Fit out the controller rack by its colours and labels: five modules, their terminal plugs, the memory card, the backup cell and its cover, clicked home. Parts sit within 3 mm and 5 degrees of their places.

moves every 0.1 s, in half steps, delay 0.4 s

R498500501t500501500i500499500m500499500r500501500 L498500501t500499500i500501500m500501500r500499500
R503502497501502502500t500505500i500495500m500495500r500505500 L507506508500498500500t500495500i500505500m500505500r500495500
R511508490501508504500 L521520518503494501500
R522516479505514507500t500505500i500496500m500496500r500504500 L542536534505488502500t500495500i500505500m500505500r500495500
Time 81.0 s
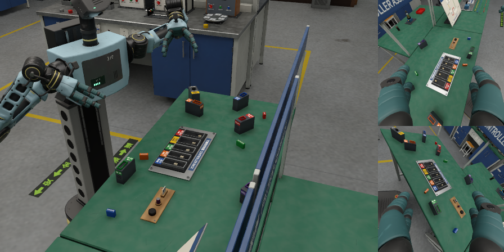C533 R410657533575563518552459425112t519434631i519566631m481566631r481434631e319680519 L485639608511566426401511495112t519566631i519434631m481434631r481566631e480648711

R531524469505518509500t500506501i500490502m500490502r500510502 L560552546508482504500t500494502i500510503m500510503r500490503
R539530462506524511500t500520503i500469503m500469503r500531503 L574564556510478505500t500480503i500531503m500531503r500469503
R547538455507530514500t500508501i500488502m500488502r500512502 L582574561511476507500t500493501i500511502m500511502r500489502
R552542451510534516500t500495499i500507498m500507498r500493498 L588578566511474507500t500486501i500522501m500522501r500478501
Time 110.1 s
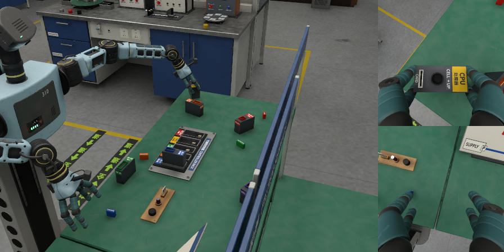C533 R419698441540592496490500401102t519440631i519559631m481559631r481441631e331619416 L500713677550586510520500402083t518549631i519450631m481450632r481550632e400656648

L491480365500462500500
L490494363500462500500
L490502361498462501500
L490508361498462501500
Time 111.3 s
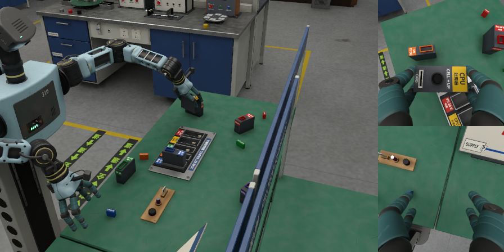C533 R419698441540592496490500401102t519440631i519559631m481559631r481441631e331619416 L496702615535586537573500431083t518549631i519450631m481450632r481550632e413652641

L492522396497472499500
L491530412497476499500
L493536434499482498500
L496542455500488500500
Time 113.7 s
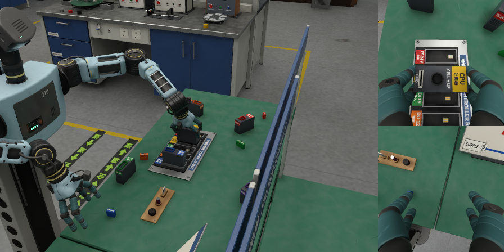C533 R419698440540592496490500401102t519440631i519559631m481559631r481441631e331619416 L493716576519586547593500464083t518549631i519450631m481450632r481550632e437652609

hold
L498502501500498500500
L498508501
L498510501
L497508499
L497506499
L498506501
L498506501
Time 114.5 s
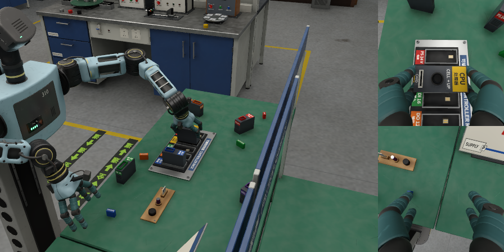C533 R419698440540592496490500401102t519440631i519559631m481559631r481441631e331619416 L493717576518586547593500464083t518549631i519450631m481450632r481550632e437653609

L498508501
hold
hold
hold
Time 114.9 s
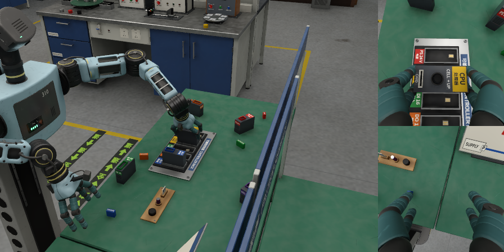C533 R419698440540591496490500401102t519440631i519559631m481559631r481441631e331619416 L493718576518586547593500464083t518549631i519450631m481450632r481550632e438653609

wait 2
L498512501
L498518501
L498522501
L498524501
L498528501
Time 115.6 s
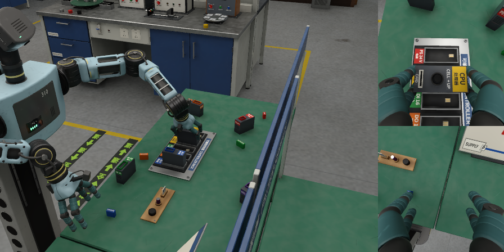C533 R418698440540591496490500401102t519440631i519559631m481559631r481441631e331619416 L493719576518586547593499464083t518549631i519450631m481450632r481550632e438654609

L499528503
L499528503
L499522503
L496514501
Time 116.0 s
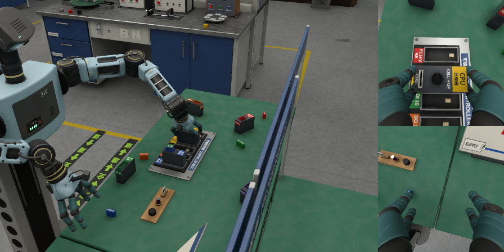C533 R418698440540591496490500401102t519440631i519559631m481559631r481441631e331619416 L493720575519586547593499465083t518549631i519450631m481450632r481550632e438654608

L496506501
L496502501
L496498501
hold
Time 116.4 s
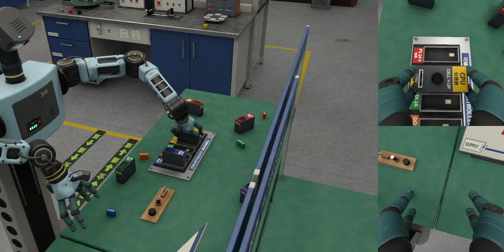C533 R418698440540591496490500401102t519440631i519559631m481559631r481441631e331619416 L493721575518586548594500465083t519550631i519451631m481450632r481550632e438655607

hold
hold
hold
hold
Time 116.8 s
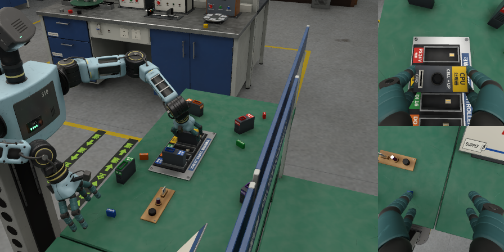C533 R419698440540592496490500401102t519440631i519559631m481559631r481441631e331619416 L493721576518586547593500464083t518550631i519451631m481450632r481550632e438654608

Lt500484500i500526499m500526499r500475499
Lt500499500i500499500m500499500r500499500
Lt500502500i500498500m500498500r500502500
Lt500504500i500496500m500496500r500504500
Lt500507500i500493500m500494500r500506500
Lt500507500m500494500r500506500
Lt500503500m500497500r500503500
hold
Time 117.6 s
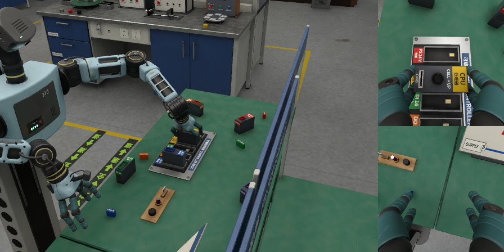C533 R419698440540592496490500401102t519440631i519559631m481559631r481441631e331619416 L493721576518586547593500465087t518552631i519449631m481448632r481553631e438654608

hold
hold
L498474501m500500499
L499448504
L501424521
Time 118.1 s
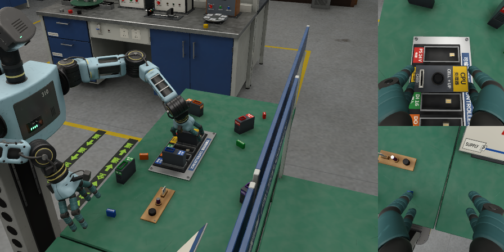C533 R419698440540592496490500401102t519440631i519559631m481559631r481441631e331619416 L493721576518586547593500464099t518558631i519443631m481443632r481558631e438654609

L501418544500504500500t500502500i500498500m500497500r500502500
L505438583500508500500
L507468619500512500500
L509488641500514500500e443496589
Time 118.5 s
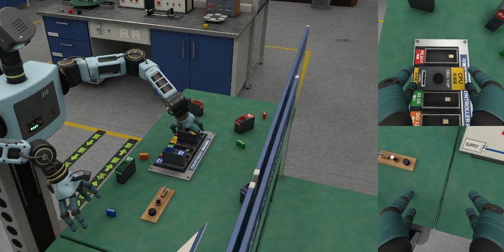C533 R419698440540592496490500401102t519440631i519559631m481559631r481441631e331619416 L493716576518586547593500464099t518558631i519443631m481443631r481558631e437653609

L509496648500516500500
L509498648500516500500
L509498646500516500500
L509498641502516499500
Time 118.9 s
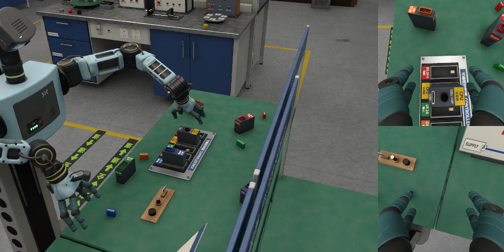C533 R419698440540591496490500401102t519440631i519559631m481559631r481441631e331619416 L495706591521587545591499460103t518560631i519441631m481440631r481560631e432650619

L509498635502514499500
L509498622502514499500
L506498611500512500500
L505504590500510500500
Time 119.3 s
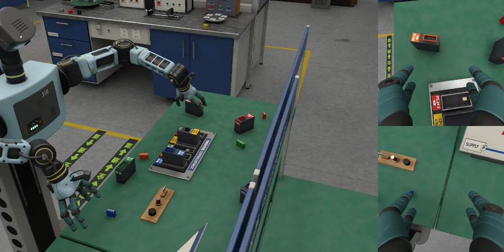C533 R419698441540591496490500401102t519440631i519559631m481559631r481441631e331619416 L497706616525587542587499451103t518560631i519441631m481440631r481560631e421651634

L503510571502508499500
L502518546
L500522523
L499516509
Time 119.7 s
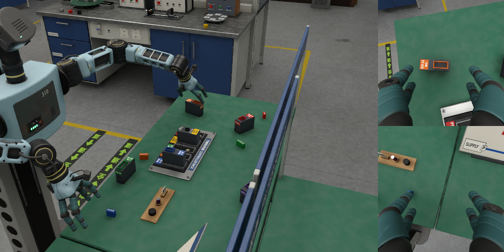C533 R419698441540591496490500401102t519440631i519559631m481559631r481441631e331619416 L499706637528587540583500444103t518560631i519441631m481440631r481560631e413653641

L498508501499500498500
hold
hold
hold
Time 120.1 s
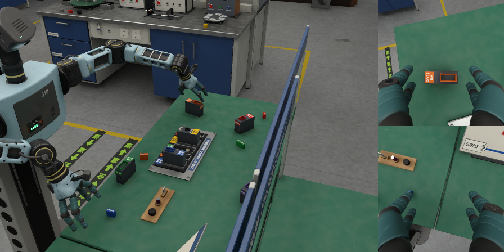C533 R419698441540592496490500401102t519440631i519559631m481559631r481441631e331619416 L500710645529587540581500442103t518560631i519441631m481440631r481560631e410654643

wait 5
L497498497
hold
L497498499
hold
hold
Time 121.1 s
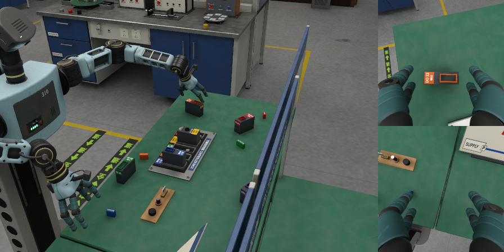C533 R419698441540592496490500401102t519440631i519559631m481559631r481441631e331619416 L500710645529587540581499442103t518560631i519441631m481440631r481560631e410654643

L497510499
L497522499501502502500
L497536499
L497542499
L497542499
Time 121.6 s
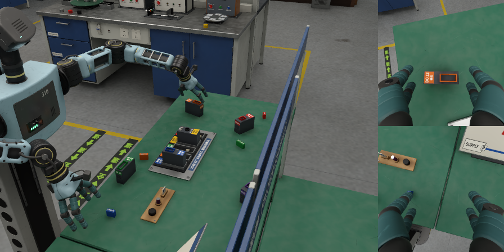C533 R419698441540592496490500401102t519440631i519559631m481559631r481441631e331619416 L500710645529587540581499442103t518560631i519441631m481440631r481560631e410654643

L497538499
L497532499
L497528499
L497522499
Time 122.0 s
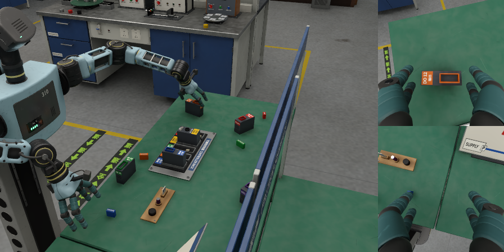C533 R419698441540592496490500401102t519440631i519559631m481559631r481441631e331619416 L500717645529587540581500441103t518560631i519441631m481440631r481560631e411655642

L497516499
hold
hold
hold
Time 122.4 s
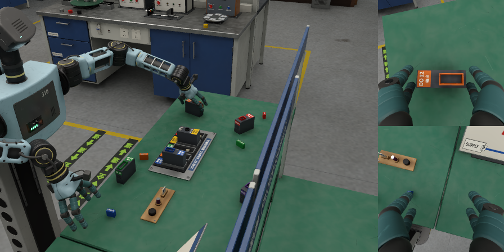C533 R419698441540592496490500401102t519440631i519559631m481559631r481441631e331619416 L500723645529587540581500441103t518560631i519441631m481440631r481560631e412656642

Lt500493500i500505500m500506500r500495500
Lt500487500i500511500m500512500r500489500
Lt500488500i500511500m500512500r500489500
Lt500495500i500509500m500504500r500490500
Lt500499500i500499500r500501500
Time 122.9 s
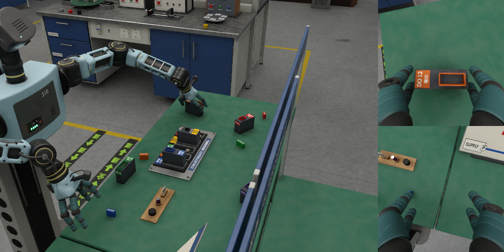C533 R419698441540592496490500401102t519440631i519559631m481559631r481441631e331619416 L500724645529587540581500441103t518560631i519441631m481440631r481560631e412656641

Lt500487501i500518501m500519501r500483501
Lt500474498i500538497m500539496r500464497
Lt500464495i500552490m500552489r500450490
hold
Li500551490m500552489
hold
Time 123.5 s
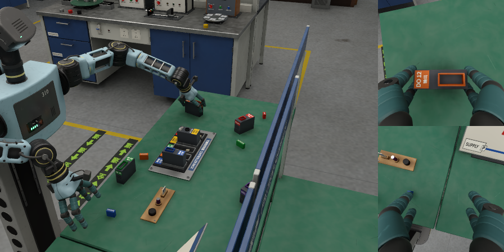C533 R419698441540592496490500401102t519440631i519559631m481559631r481441631e331619416 L500725645529587540581500441086t518550631i519448631m481448631r481551631e412656641

L497494499
L497490499
L497484499
L497482499
L497484499
L497488499
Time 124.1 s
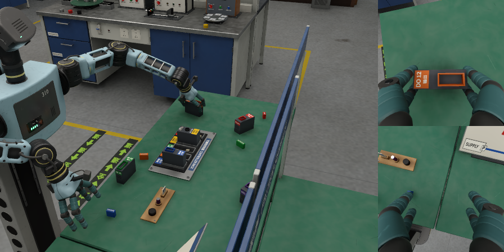C533 R419698441540592496490500401102t519440631i519559631m481559631r481441631e331619416 L500724645529587540581500441083t518548631i519449631m481450631r481549632e412656641

L497492499
L497494499
hold
hold
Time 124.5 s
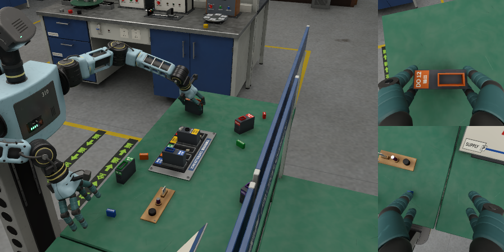C533 R419698441540592496490500401102t519440631i519559631m481559631r481441631e331619416 L500722645529587540581500441083t518548631i519449631m481450631r481549632e412656642

hold
L496472495500502500500
L493448488500506500500
L487424464500514500500
L478416440500524500500
L472420412500534500500
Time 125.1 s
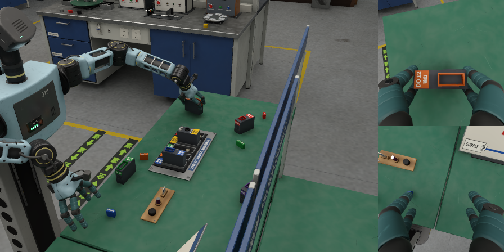C533 R419698441540592496490500401102t519440631i519559631m481559631r481441631e331619416 L500722645529587540581500441083t518548631i519449631m481450631r481549632e412656642

L468432395500542500500
L464450383500548500500
L462464378500550500500
L460474374500552500500
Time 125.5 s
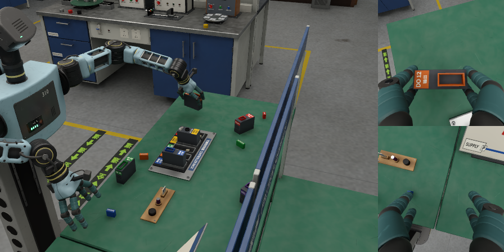C533 R419698441540592496490500401102t519440631i519559631m481559631r481441631e331619416 L498711640532587537576500435083t518548631i519449631m481450631r481549632e409655644

L460482372498554501500
L460486372499554503500
L460490372499554503500
L459490370498554501500
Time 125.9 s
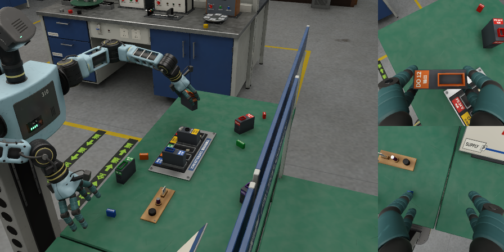C533 R419698441540592496490500401102t519440631i519559631m481559631r481441631e331619416 L493701621541587528556500417083t518548631i519449631m481450631r481549632e405654646

Re502500499 L459492370498554501500e528486483
L459492370498554501500
L460492372498554501500
L460492372500554500500
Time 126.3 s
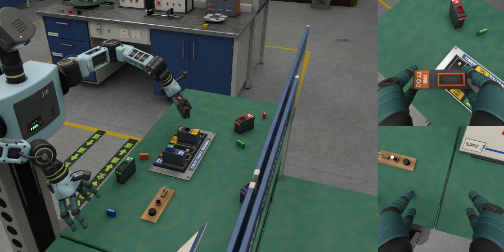C533 R419698441540592496490500401102t519440631i519559631m481559631r481441631e331619416 L486699599547587514528501404083t518548631i519449631m481450631r481549632e406654645

L460492372500554500500
L461492370498554501500
L459492370499556503500e554474448
L459492370499556503500
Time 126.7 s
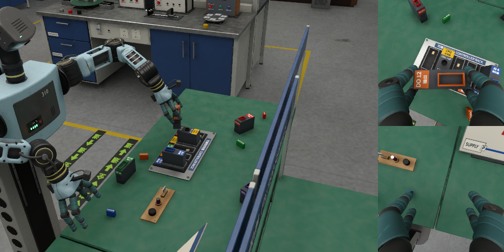C533 R419698441540592496490500401102t519440631i519559631m481559631r481441631e331619416 L480697576549587499496500400083t518548631i519449631m481450631r481549632e412651642

L460492372498554501500
L460492372498554501500
L461492371498554501500
L461492371498554501500
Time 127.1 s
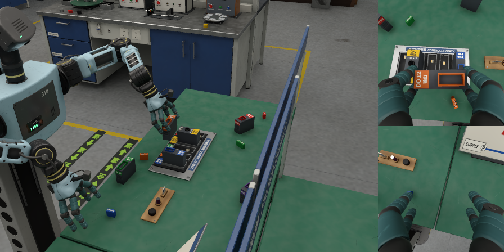C533 R419698441540592496490500401102t519440631i519559631m481559631r481441631e331619416 L473696554546587483465501406083t518548631i519449631m481450631r481549632e420649634

L461492371498554501500e546486415
L461492371498554501500e542488410
L461490371498556501500e537490403
L461490371498554501500e532494397
